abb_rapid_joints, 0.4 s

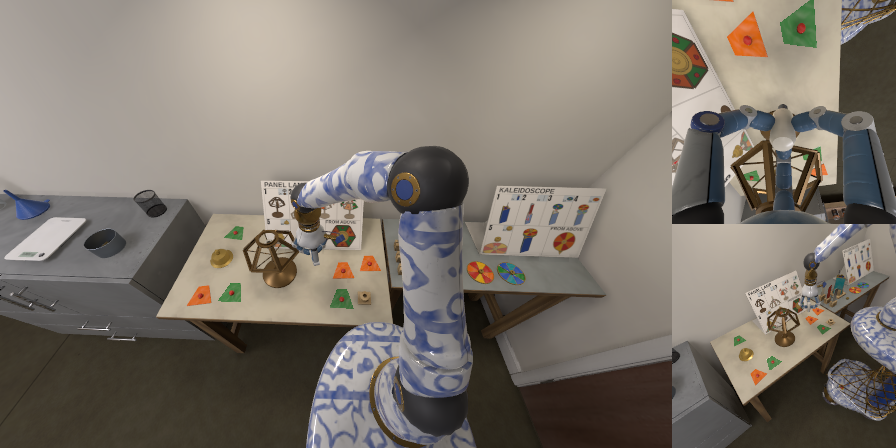R joints -7 30 33 107 -21 49 -87, 426 240 207, -2 0 -100, -73 68 1, 20, tips 0 -20 132, 15 9 131, -14 8 130. Torso joints 591. Base. Camera 18 154 833, 66 2 -75, 3 -100 0
MoveAbsJ [-6.9,30.2,33.1,107.5,-20.8,49.3,-86.7], vmax, fine, tool0;
g_MoveTo 19.7;
Set_thumb [0.0,-19.6,131.6];
Set_index [15.2,8.8,131.1];
Set_middle [-14.4,8.1,130.5];
Set_torso [591.3];
Set_base [0.0,0.0,0.0];

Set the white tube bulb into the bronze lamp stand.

MoveAbsJ [-15.0,38.5,38.7,84.1,-24.3,66.5,-101.0], vmax, fine, tool0;
g_MoveTo 5.2;
Set_thumb [0.0,-13.1,128.1];
Set_index [7.0,3.1,125.2];
Set_middle [-7.4,3.9,126.3];
